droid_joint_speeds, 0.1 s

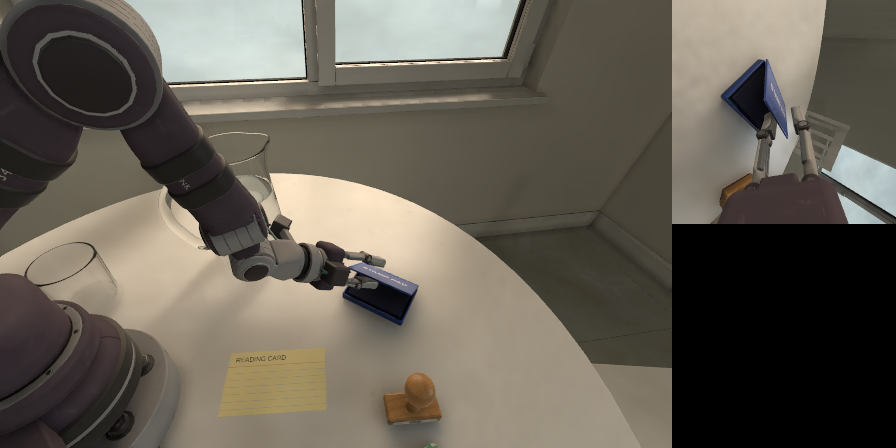R joints 34 49 6 123 -2 -46 63, 322 -164 66, 73 -35 -58, 64 7 77, 20. Camera 68 -290 395, 61 45 -65, 60 -80 0

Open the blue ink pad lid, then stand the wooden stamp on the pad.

[0.00, 0.00, 0.00, 0.00, 0.00, 0.00, 0.00, 0.78]
